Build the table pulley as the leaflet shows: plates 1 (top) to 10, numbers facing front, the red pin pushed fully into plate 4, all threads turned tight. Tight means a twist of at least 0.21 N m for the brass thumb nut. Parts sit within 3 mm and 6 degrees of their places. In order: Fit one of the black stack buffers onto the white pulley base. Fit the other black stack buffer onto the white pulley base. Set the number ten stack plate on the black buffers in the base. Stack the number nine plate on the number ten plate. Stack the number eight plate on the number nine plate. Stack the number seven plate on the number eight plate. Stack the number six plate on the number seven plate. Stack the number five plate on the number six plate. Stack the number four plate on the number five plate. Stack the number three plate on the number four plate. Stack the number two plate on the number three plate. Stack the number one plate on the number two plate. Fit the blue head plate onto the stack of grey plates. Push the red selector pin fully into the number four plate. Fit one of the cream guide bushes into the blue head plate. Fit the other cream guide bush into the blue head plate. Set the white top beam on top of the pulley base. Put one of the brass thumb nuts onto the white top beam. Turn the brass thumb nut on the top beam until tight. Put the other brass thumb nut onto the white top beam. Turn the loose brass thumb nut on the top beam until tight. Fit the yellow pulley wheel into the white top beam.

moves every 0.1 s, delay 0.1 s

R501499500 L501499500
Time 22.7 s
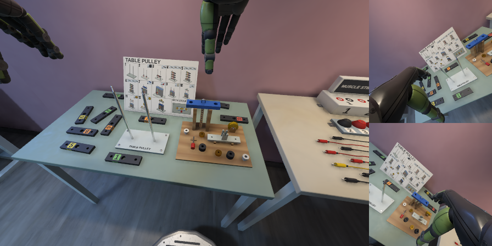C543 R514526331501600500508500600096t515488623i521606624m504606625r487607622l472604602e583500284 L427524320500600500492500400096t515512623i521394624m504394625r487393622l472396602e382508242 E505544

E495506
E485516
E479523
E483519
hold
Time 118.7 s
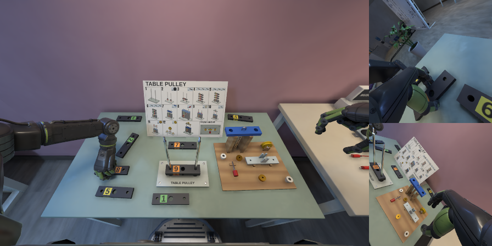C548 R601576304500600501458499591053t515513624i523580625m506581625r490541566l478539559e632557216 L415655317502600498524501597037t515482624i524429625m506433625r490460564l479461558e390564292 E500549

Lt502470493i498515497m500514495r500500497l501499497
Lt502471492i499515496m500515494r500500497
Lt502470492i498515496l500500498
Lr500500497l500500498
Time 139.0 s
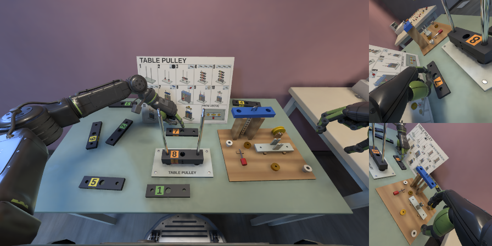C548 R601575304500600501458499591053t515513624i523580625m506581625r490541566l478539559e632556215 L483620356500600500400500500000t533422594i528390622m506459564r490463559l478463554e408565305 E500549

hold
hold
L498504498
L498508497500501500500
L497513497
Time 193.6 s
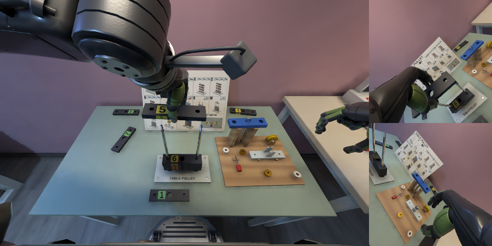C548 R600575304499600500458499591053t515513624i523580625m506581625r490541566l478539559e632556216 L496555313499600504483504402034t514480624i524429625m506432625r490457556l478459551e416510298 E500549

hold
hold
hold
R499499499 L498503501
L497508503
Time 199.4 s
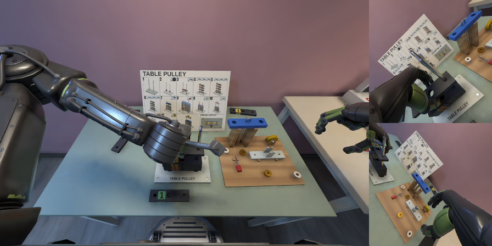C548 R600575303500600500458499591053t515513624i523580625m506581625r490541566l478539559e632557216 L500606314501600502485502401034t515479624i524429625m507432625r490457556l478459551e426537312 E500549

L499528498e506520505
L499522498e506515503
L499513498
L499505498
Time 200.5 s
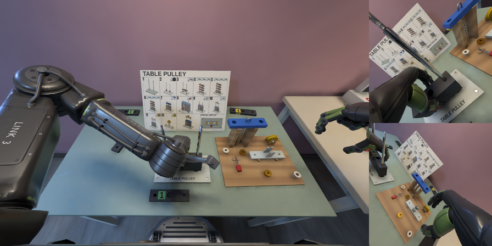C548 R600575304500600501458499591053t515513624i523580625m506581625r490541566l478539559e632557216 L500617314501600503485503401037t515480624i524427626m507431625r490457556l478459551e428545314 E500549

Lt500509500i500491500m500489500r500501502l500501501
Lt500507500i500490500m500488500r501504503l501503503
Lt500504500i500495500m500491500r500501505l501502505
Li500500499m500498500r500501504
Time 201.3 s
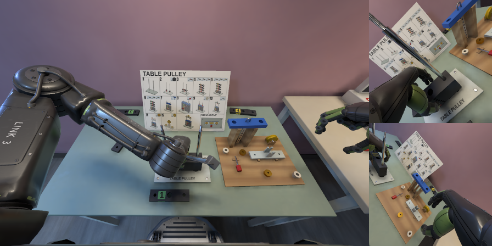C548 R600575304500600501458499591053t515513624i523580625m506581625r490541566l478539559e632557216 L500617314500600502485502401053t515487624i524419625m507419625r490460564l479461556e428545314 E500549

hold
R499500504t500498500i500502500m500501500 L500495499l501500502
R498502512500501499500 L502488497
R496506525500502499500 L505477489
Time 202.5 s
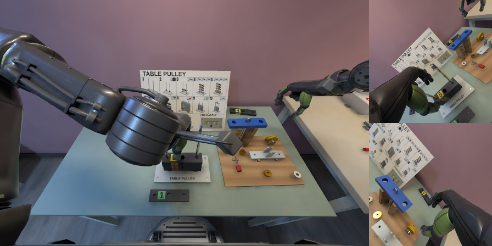C548 R595590353501600500471500596056t515511624i523582625m506582625r490541566l478539559e631550260 L496573304501600502481502402053t515487624i524419625m507419625r490460566l479461559e419521305 E500549

R493527555502507499500 L461460514500504500500
R492530553501507499500 L450470513500504500500
R491535550501507499500 L442477512500503500500
R490536548502507499500e471512543 L439483511500503500500
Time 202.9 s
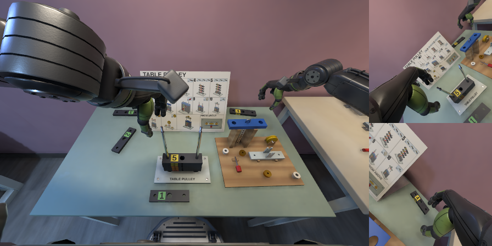C549 R592605376502600500480500598056t515511624i523582625m506582625r490541566l478539559e622553280 L476560310501600501476501403053t515487624i524419625m507419625r490460566l479461559e394525291 E500549

R491539547502507499500e466513543 L438488509500504500500
R492540544501507499500 L438497504500505501500
R492542541501506499500 L437507500500506501500
R493539533502505499500 L439515496500506500500
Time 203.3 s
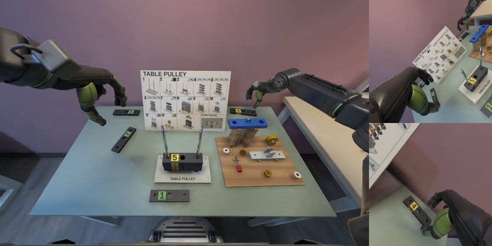C549 R589622395503600500489500599056t515511624i523582625m506582625r490541566l478539559e606560297 L450558313501600501469501405053t515487624i524419625m507419625r490460566l479461559e374539267 E500549

R496535521502504499500 L438518493500506500500
R499527510 L439520491500506501500
R501518504 L440521490500505501500
R501509501e494506501 L443521489500504501500e501519441
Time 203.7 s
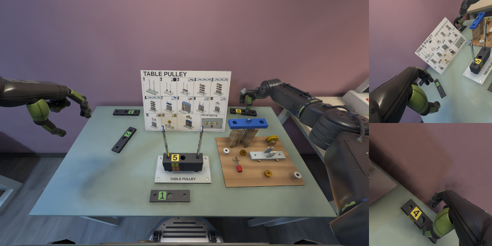C549 R587634401504600501493499600056t515511624i523582625m506582625r490541566l478539559e597567303 L427566310501600500462500408053t515487624i524419625m507419625r490460566l479461559e368548243 E500549

Re498501501 L445522488500503501500
L454519490500503500500
L468513493
L483506496500501501500
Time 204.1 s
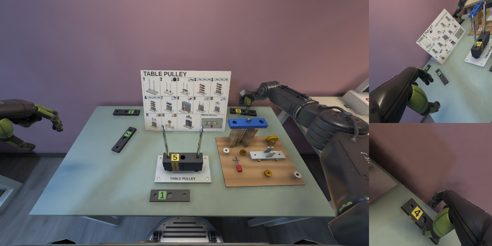C548 R587635402504600502493498600056t515511624i523582625m506582625r490541566l478539559e595568304 L405575306501600500458500409053t515487624i524419625m507419625r490460566l479461559e369555221 E500549

hold
L500499499
hold
hold
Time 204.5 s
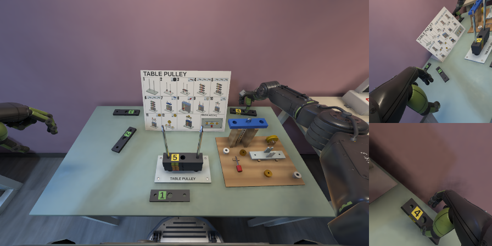C548 R587636402504600502493498600056t515511624i523582625m506582625r490541566l478539559e595568304 L402576305500600499457500410053t515487624i524419625m507419625r490460566l479461559e369555218 E500549

hold
R501499499
R502499499 L502499498
L503498498
R502499499
L501499499
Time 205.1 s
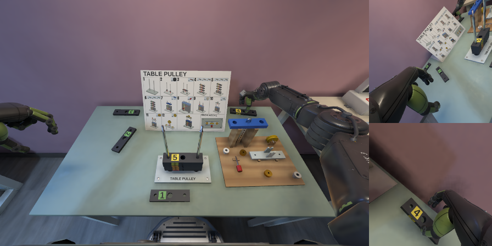C548 R588636402504600502493498600056t515511624i523582625m506582625r490541566l478539559e595568303 L402576305500600499457500410053t515487624i524419625m507419625r490460566l479461559e369555218 E500549

hold
hold
R500502497
R500507496500500501500
R501512495
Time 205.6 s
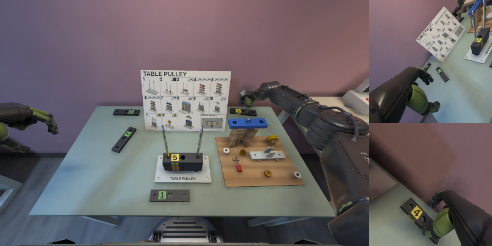C548 R588636401504600502493498600056t515511624i523582625m506582625r490541566l478539559e595568303 L402576305500600499457500410053t515487624i524419625m507419625r490460566l479461559e369555218 E500549

R501515496
R501513497
R500509498
hold
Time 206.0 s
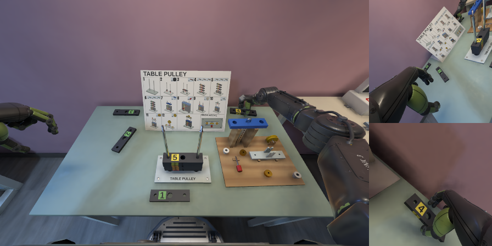C548 R588642400503600502493498600056t515511624i523582625m506582625r490541566l478539559e595572303 L402576305500600499457500410053t515487624i524419625m507419625r490460566l479461559e369555218 E500549

R500501499
Rt501501500
Rt501505500i500495500m500495500
hold
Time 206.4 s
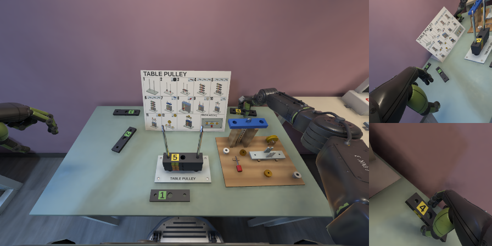C548 R588643400503600502493499600055t514511624i523581625m506582625r490541566l478539559e594572303 L402576305500600499457500410053t515487624i524419625m507419625r490460566l479461559e369555218 E500549

Rt501505500i500495500m500495500
Rt501505500i500495500m500495500
Rt501505500i500496500m500495500
Ri500496500m500495500
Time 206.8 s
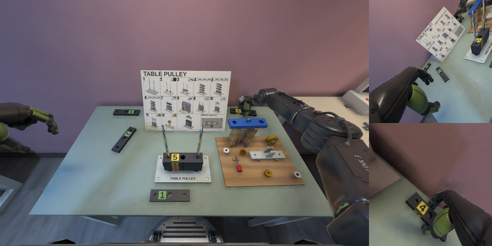C548 R588643400503600501493499600047t515513624i523576625m506575625r490541566l478539559e594572303 L402576305500600500457500410053t515487624i524419625m507419625r490460566l479461559e369555218 E500549

Rt501500500i500501500m500495500
Rt500499500m500495500
Rm500495500
Rt500505500i500498500m500499499
Rt501514499i500493499m500495498r500500498l501500499
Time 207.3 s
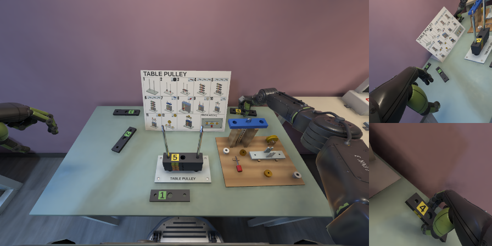C548 R588643400503600502493499600044t515514624i523576625m506570626r490541566l478539559e594572303 L402576305500600499457500410053t515487624i524419625m507419625r490460566l479461559e369555218 E500549

Rt502525496i499488498m500490496r500500497l501500497
Rt503530492i499486497m500487495
Rr500500497
Rt502529492i499485497m499485495r500500497l500500498
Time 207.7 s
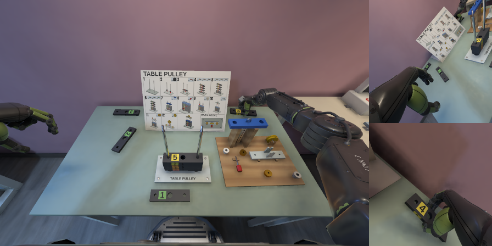C548 R588643400503600501493499600035t515520624i524572625m506569625r490540563l479540556e594572303 L402576305500600500457500410053t515487624i524419625m507419625r490460566l479461559e369555218 E500549

Rl500500498
Rr500500497l500501498
Rm500485494l500501498
Rr500501497l500501498
hold
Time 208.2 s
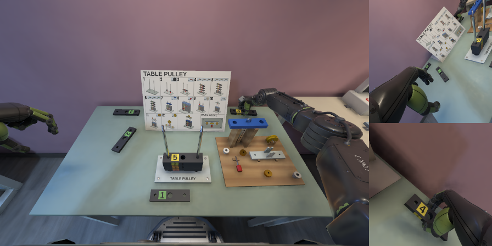C548 R588643400503600502493499600034t515520624i524571625m507568625r491541558l479541553e594572303 L402576305500600499457500410053t515487624i524419625m507419625r490460566l479461559e369555218 E500549

Rl500501498
Rr499501499
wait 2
R501496500r500501499
R501490499
R499476494
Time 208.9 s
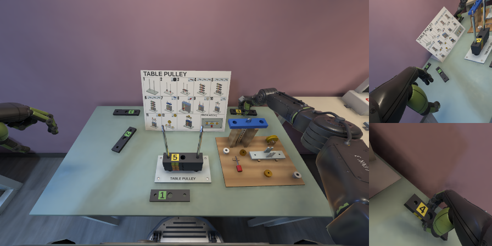C548 R588643400503600501493499600034t515520624i524571625m507568625r490542556l478542551e595572302 L402576305500600499457500410053t515487624i524419625m507419625r490460566l479461559e369555218 E500549

R496463486501499500500
R494455474e538470478
R490452463500498501500e539469474
R485452457500498501500e536473469
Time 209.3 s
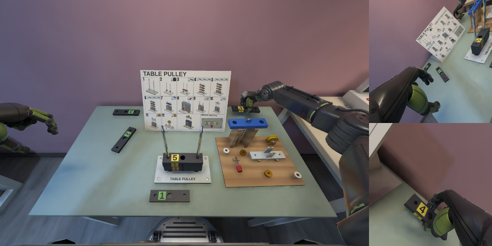C549 R586628392503600502492498600034t515520624i524570625m507568625r490543556l478542551e610560293 L402576305500600499457500410053t515487624i524419625m507419625r490460566l479461559e369555218 E500549

R480453455500498500500e530477470
R474455455e521481476
R469458456500499500500e516484479
R463458460t504529491e508484489
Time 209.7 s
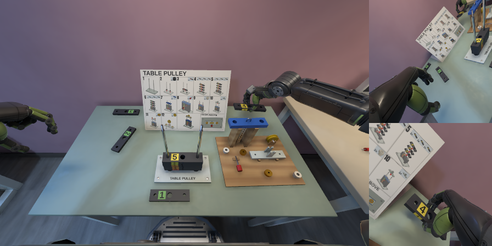C548 R576609373503600503490497599034t514520624i524570625m507568625r490543556l478542551e621552282 L402575305500600499457500410053t515487624i524419625m507419625r490460566l479461559e369555218 E500549

R458461462500499501500e502485496
R455461465
R454462465
R454461466500499500500
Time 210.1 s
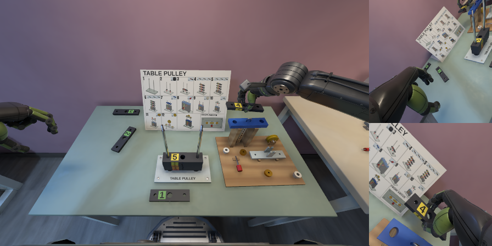C548 R561595359503600504489496599034t515520624i524571625m507568625r490543556l478542551e621547281 L402575305500600499457499410053t515487624i524419625m507419625r490460566l479461559e369555219 E500549

R453463465
R453465464
R453466463500499500500e476474521
R453466462e471470522
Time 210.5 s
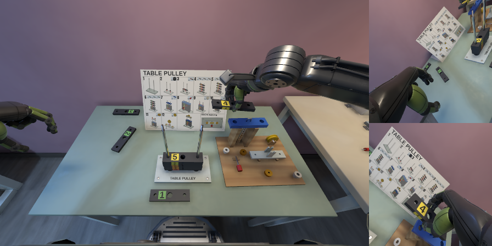C548 R539578342503600505488495599034t516520624i524571625m507568625r490543556l478542551e612536290 L402575305500600499457500410053t515487624i524419625m507419625r490460566l479461559e369555219 E500549

R453467463500499500500e466469522
R453469462e460467520
R454471462500499500500e457467517
R458480465e457473515 L501498499
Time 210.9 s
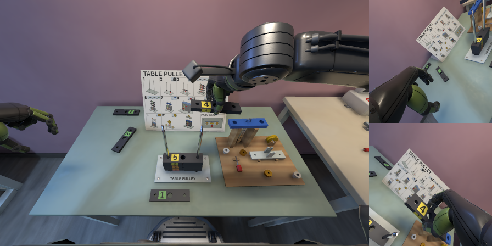C548 R519566326503600506487494599034t516520624i524571625m507568625r490543556l478542551e596523299 L402576305500600499457499410053t515487624i524419625m507419625r490460566l479461559e369555218 E500549

R464491469500499501500e460480512
R477500479e473489507
R490504489t502528492e486496504
R498503496e494500502
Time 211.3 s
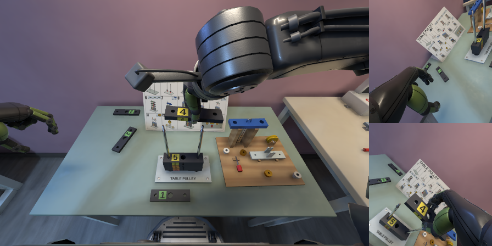C548 R506563315502600507486494599034t516520624i524571625m507568625r490543556l478542551e584518303 L402576305500600499457500410053t515487624i524419625m507419625r490460566l479461559e370555219 E500549

Re498500501
hold
hold
hold
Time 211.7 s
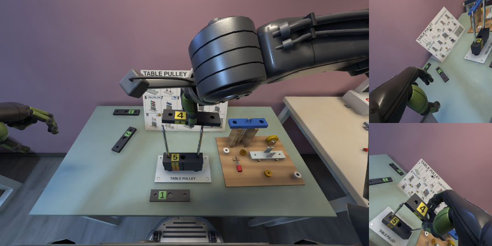C548 R505564315502600506486494599034t516520624i524571625m507568625r490543556l478542551e584518303 L402576305500600500457500410053t515487624i524419625m507419625r490460566l479461559e370555218 E500549

hold
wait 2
R501499500
hold
R501498499
